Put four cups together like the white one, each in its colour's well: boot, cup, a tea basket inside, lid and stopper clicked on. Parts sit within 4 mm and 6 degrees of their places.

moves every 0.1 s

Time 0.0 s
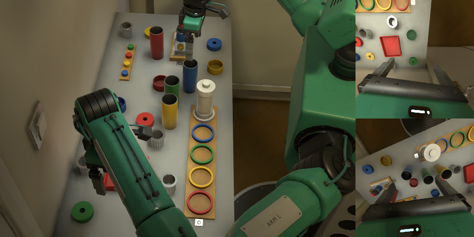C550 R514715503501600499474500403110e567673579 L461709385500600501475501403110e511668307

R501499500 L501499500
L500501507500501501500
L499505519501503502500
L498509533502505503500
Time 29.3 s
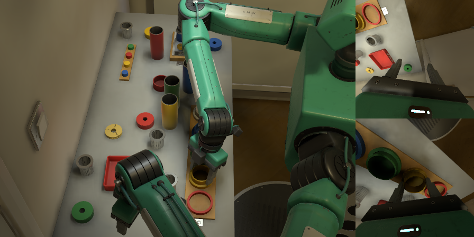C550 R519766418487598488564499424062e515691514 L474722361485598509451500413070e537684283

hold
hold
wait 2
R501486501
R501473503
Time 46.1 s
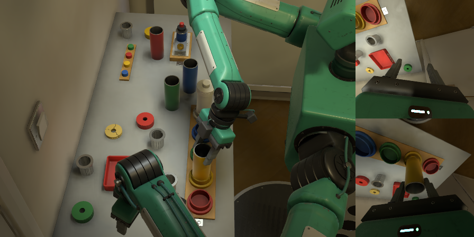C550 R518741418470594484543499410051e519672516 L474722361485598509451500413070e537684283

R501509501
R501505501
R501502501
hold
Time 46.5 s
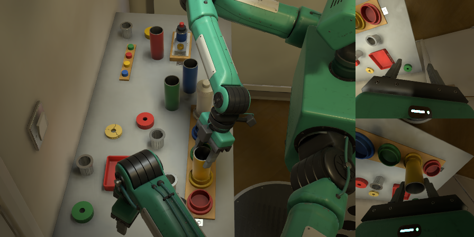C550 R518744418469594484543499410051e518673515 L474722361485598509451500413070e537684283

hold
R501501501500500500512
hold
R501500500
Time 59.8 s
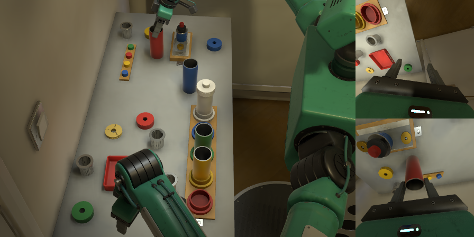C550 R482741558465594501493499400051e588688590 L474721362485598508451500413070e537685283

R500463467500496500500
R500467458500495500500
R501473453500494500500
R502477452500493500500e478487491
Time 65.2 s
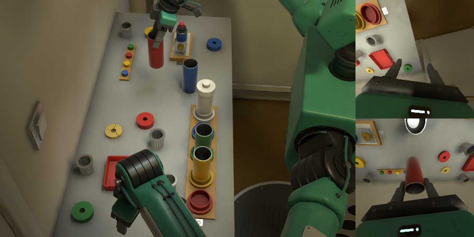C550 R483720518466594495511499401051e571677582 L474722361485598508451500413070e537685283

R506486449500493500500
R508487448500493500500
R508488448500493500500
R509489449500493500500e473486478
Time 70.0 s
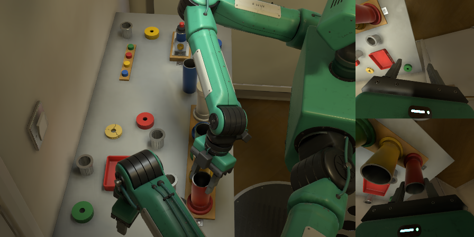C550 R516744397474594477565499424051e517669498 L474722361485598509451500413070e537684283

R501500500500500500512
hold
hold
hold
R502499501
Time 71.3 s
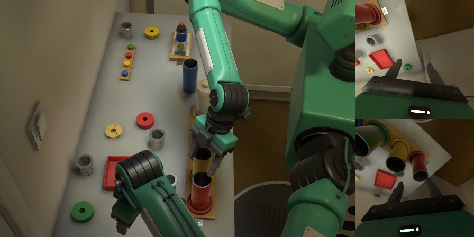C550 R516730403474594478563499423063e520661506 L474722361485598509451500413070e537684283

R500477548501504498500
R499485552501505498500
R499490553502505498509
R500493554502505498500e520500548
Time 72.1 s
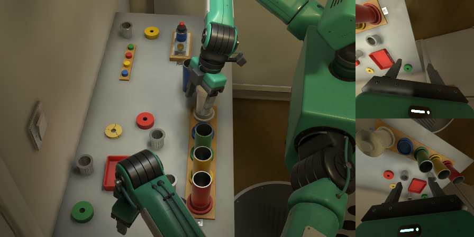C550 R514722452478596485550498413072e538661549 L474722361485598509451500413070e537685283

R500502554502505498500
R500502554502505498500
R500503554501505498500
R499504555501506498500e538514535
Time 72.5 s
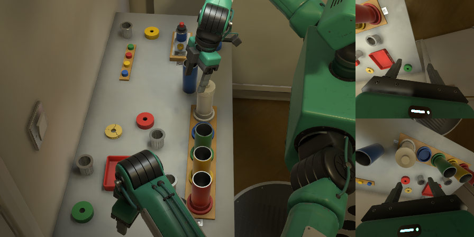C550 R514724476480597488543498410072e553667568 L474722361485598509451500413070e537685283

R499505555502506498500e539512532
R500506554502505498500e539513528
R500508553502505498500
R499510552501505498500
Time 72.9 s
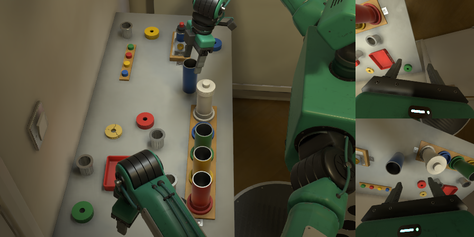C550 R513727499482598492536499407072e571673581 L474722361485598509451500413070e537685283

R499514550501505498500
R500517539502504499500
R500517525502503500500
R500514512
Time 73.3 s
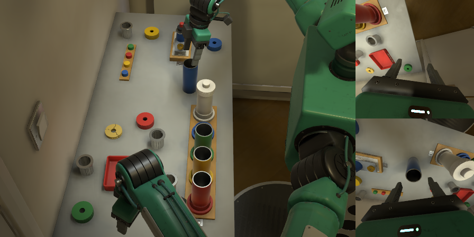C550 R513734513483598494531500405072e582680587 L474722362485598509451500413070e537685283

R501509503e502500501
R501504500500500500500e499497499
Re498500499
hold
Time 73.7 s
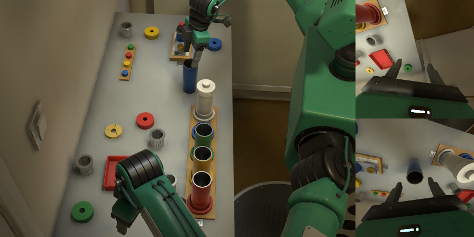C550 R513736514483598494531500405072e583680587 L474722361485598509451500413070e537685283

hold
R501511499
R501523499
R501523500
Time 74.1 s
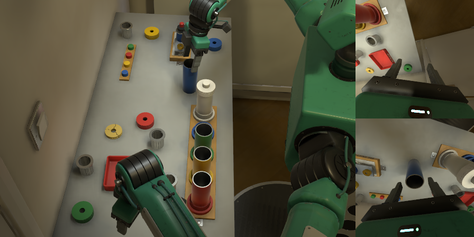C550 R513743514483598494531500405072e582683587 L474722361485598509451500413070e537685283

R501517500
R502511500
R501506500500500500473
R501503500
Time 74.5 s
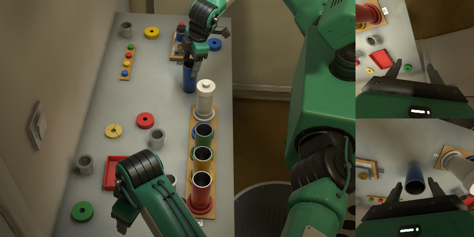C550 R513747514483598494531500405072e582685588 L474722361485598509451500413070e537685283

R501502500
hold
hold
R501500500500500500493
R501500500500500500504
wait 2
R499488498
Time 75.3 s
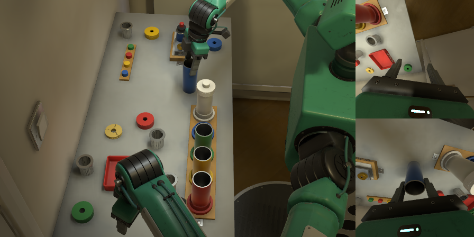C550 R513748514483598494531500405051e582685588 L474722361485598509451500413070e537685283

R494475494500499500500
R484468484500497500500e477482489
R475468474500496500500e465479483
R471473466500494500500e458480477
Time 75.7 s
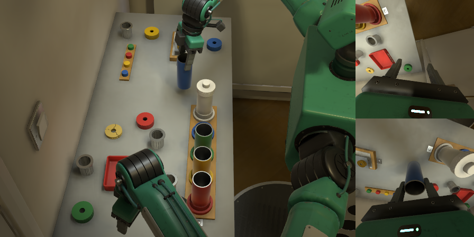C550 R507737509484598494534499406051e573678583 L474721362485598508451500413070e537684283

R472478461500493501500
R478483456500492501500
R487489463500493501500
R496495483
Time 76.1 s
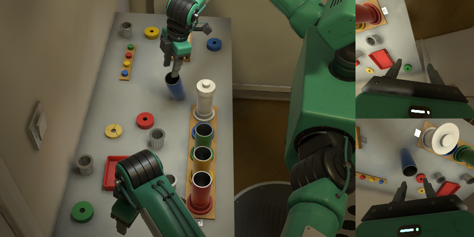C550 R496729492485599492544500410045e556673572 L474722361485598508451500413070e537685283

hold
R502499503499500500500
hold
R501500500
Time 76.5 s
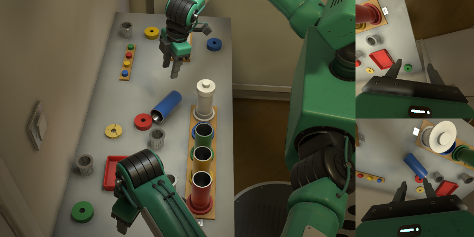C550 R496728490484598492545499411045e555673571 L474722361485598509451500413070e537685283

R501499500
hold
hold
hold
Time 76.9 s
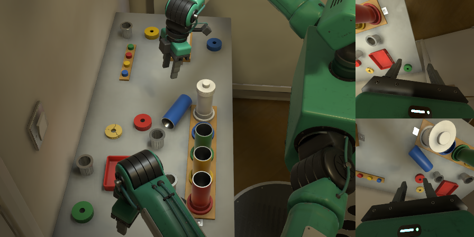C550 R495728489484598492545499411045e555673571 L474722361485598509451500413070e537685283

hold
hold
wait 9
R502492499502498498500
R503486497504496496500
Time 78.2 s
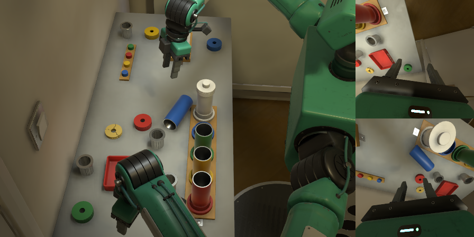C550 R496728489485599492545500411045e555672571 L474722361485598509451500413070e537685283

R504492494507493493500
R505502493509490490525
R505510492510489489500
R505514493511489489500
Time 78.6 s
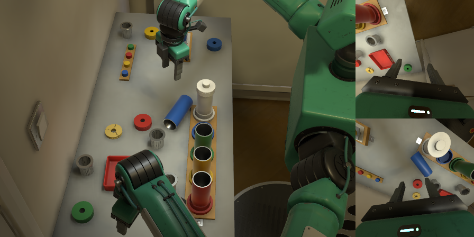C550 R497727486499600504558504418066e547669563 L474722361485598509451500413070e537685283

R505516493511489489500
R506517493510489489500
R505518493510490490500
R504518494510490490500e478504473
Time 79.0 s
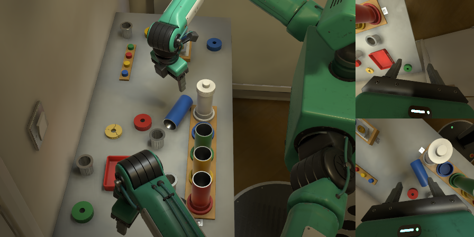C550 R499734483512597519570505429070e536670552 L474722361485598509451500413070e537685283

R505520494510489489500e479504472
R505521494510489489500
R504522493511489490500
R504523493510490490500
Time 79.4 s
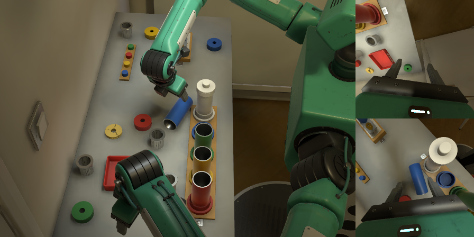C550 R500744480524589539583503444070e527673539 L474722361485598509451500413070e537685283

R503524495508492492500e485510475
R502522497505494495500e488513480
R502516499503497497500e493514491
R502510501501499499500
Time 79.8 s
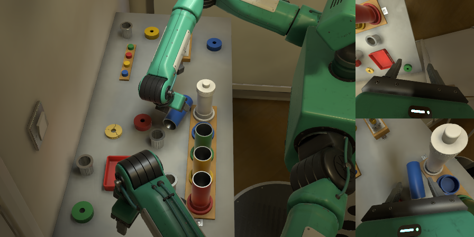C550 R501754478528582550587499451070e522679531 L474722361485598509451500413070e537685283

R501505501
R501501500
hold
hold
hold
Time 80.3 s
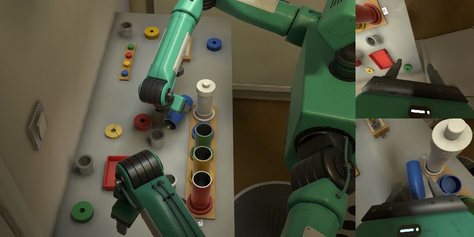C550 R501755478528582550588499452070e522680531 L474722361485598509451500413070e537685283

hold
hold
R502511501
R502522501
R501524501
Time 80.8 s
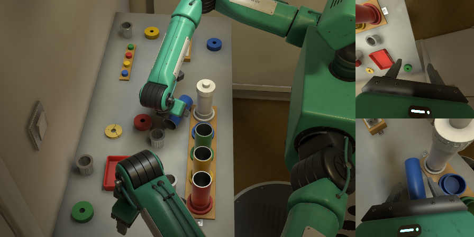C550 R501761478528582550588499452070e521683530 L474722361485598509451500413070e537685283

R501520501
R501514500
R501509500499500501475
R501504501
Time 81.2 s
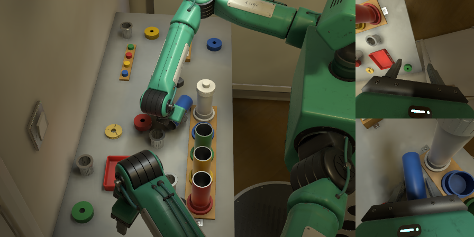C550 R501767478528582550588499452060e521687530 L474722361485598509451500413070e537685283

R501501501500500500500
hold
hold
R501501501500500500493
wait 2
R501487501
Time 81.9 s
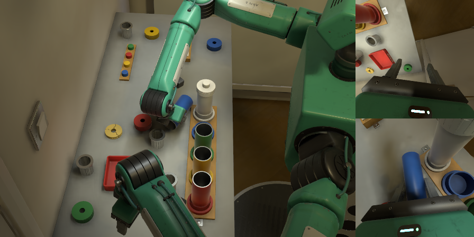C550 R501767478528582550588499452051e521687530 L474722361485598509451500413070e537685283

R501473501499500501500
R499464504495502505500
R498463509491504509500
R497470512488505512500e522481535
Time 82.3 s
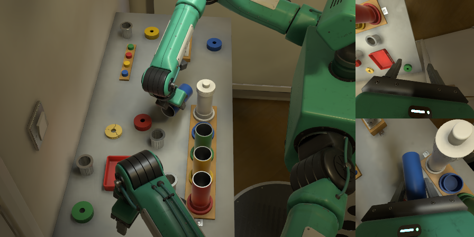C550 R500752481521589540586503449051e525679538 L474722361485598509451500413070e537685283

R495479512487505513500e523488535
R495485511487505513500e523494533
R495487511487505513500
R495489512487505513500
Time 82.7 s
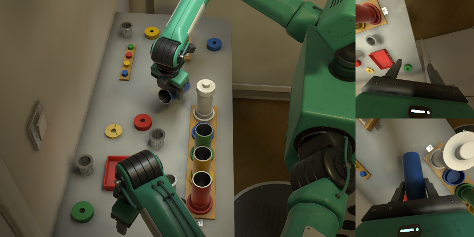C550 R497746485504598520580508441051e536675553 L474722361485598509451500413070e537685283

R495490512487505513500
R495492512487505512500
R494493512488505512500
R494493512488505513500
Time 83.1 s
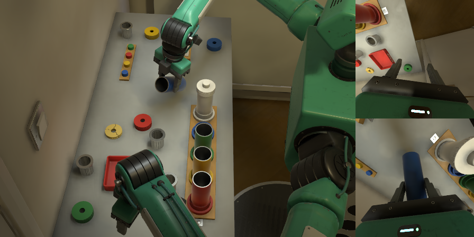C550 R494743490486599501573511433051e548678567 L474722361485598509451500413070e537685283

R495493512487506513500
R495493512487506513500
R495493512487505513500
R495494512487505513500
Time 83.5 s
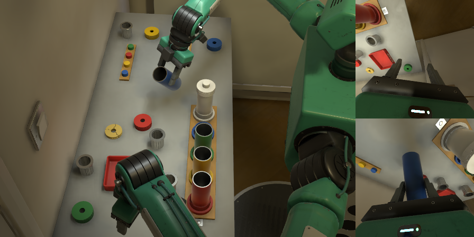C550 R492741495469594486566511426051e562684578 L474722361485598509451500413070e537685283

R494494513487505513500e533513519
R495495513487505513500e533514517
R495496513487505513500e533514515
R495498513487505513500
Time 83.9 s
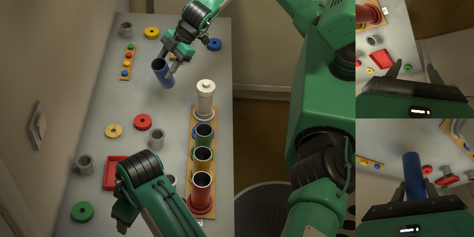C550 R488739501448580470557507418051e577690586 L474722361485598509451500413070e537685283

R495500512487505513500
R495504513487505513500
R495509513488505513500
R497515510491504510500
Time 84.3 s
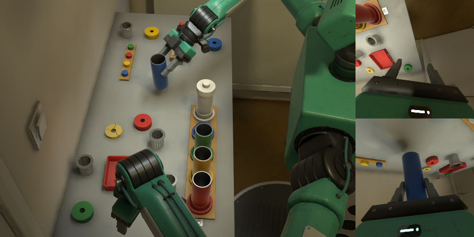C550 R486741506433563462551502414051e590698590 L474722361485598509451500413070e537685283

R499520506494503507500
R500517503
R500510501499500501500 L501499500
R501504500
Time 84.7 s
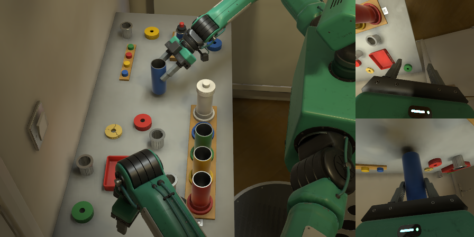C550 R485748508428557460549500413051e593703591 L474722362485598509451500413070e537685283

hold
hold
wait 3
R500499499
hold
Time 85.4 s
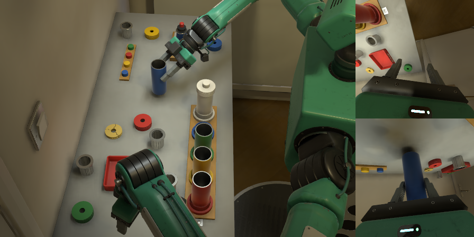C550 R486749507428557460549500413051e593703591 L474722362485598509451500413070e537685283

hold
hold
R502505500
R501510500
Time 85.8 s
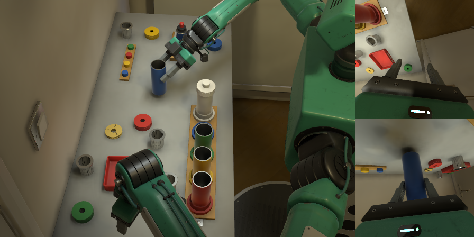C550 R486749507428557460549500413051e593704591 L474722361485598509451500413070e537685283

R501510500499500499500
R501507500
R501504500
R501503500
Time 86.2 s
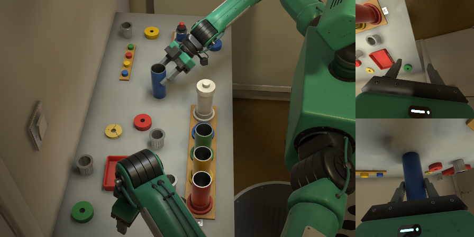C550 R485753507429557459549499413051e592705591 L474722362485598509451500413070e537685283

hold
hold
hold
R501501500500500500519
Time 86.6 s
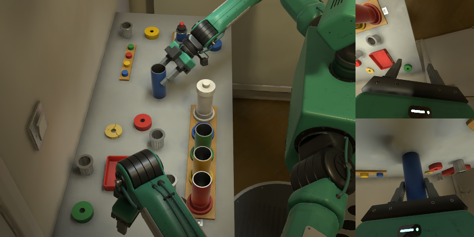C550 R485753507429557459549499413053e592705591 L474722361485598509451500413070e537685283

hold
hold
hold
hold
hold
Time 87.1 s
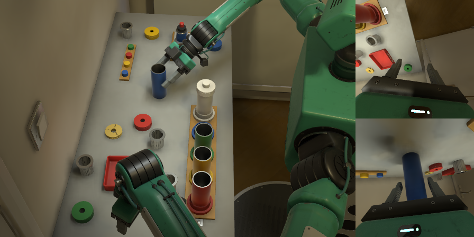C550 R485754507429557459549499413070e592706591 L474722361485598509451500413070e537685283

R501487500
R501474500500501499500
R501464500501504496500
R500461500502507493500e489478499
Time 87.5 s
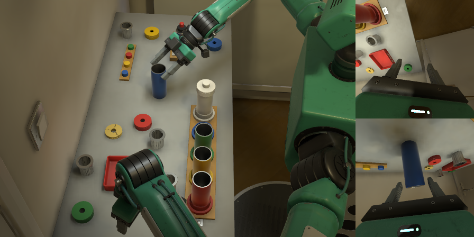C550 R485742507429560463545498411070e592702591 L474721362485598508451500413070e537685283

R500468500502509490500
R500478501503511488500
R500485501503512487500
R500487500503512487500
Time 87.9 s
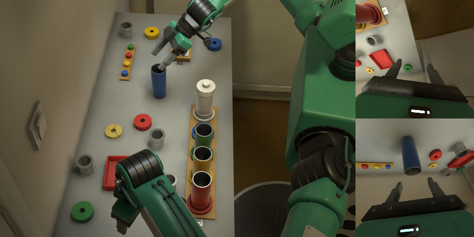C550 R485733508437574477529495404070e584693589 L474722361485598508451500413070e537685283

R500489500503512487500
R501491501503512487500
R501493501503512487500
R501495501503512487500
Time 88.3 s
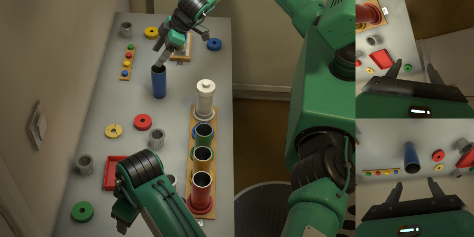C550 R485730508448585489512495401070e573687584 L474722361485598508451500413070e537685283

R502498500503512487500
R502503500503512488500
R501511501503509491500
R501516501502506494500
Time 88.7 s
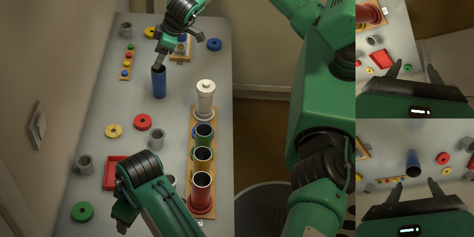C550 R485732508463593501495499400070e564684579 L474722361485598509451500413070e537685283

R502514500500503497500
R502509501500501499500
R501504501
R501501500
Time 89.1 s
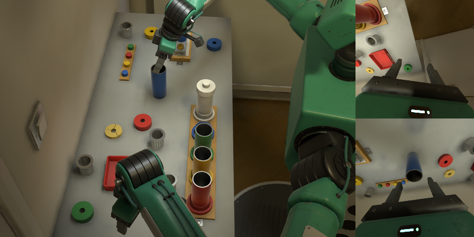C550 R485736508466594503492500400070e562685578 L474722361485598509451500413070e537685283

hold
hold
R501511500
R501522500e498508500
R501522501e499507500
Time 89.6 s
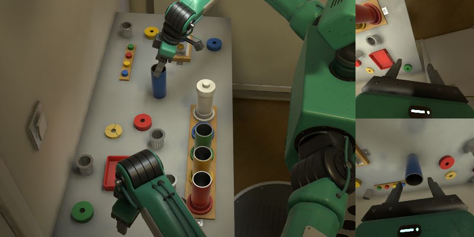C550 R485741508466594503492500400070e562687578 L474722361485598509451500413070e537684283

R502517501
R501511500
R501506500500500500474
R501503500
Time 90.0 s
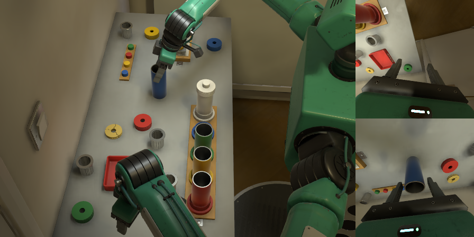C550 R485747508466594503492500400058e562689579 L474722361485598509451500413070e537685283

R501501500
hold
hold
R501489498
R502476494500501500500
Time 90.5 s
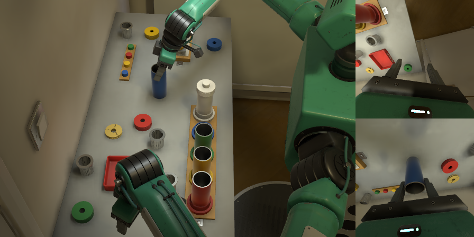C550 R485746508466594503492500400051e561689578 L474722361485598509451500413070e537685283

R503467484500505500500
R505465472500508500500
R508471463500511500500
R512478459500512500500
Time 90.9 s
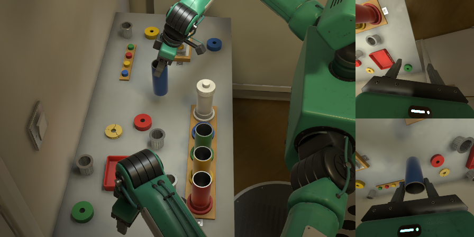C550 R487732496467594506481500402051e553681572 L474722361485598508451500413070e537685283

R517483459500513501500e471481471
R521486460500514501500
R526490462500515500500
R531492464499515500500
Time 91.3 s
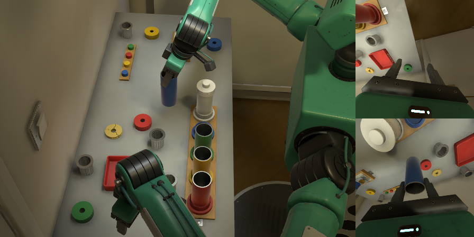C550 R496727479469594514460501408051e541673559 L474722361485598509451500413070e537685283

R535494467499515500500
R539498471500515500500
R542502476500514500500e484489473
R542507480499513500500e487491475
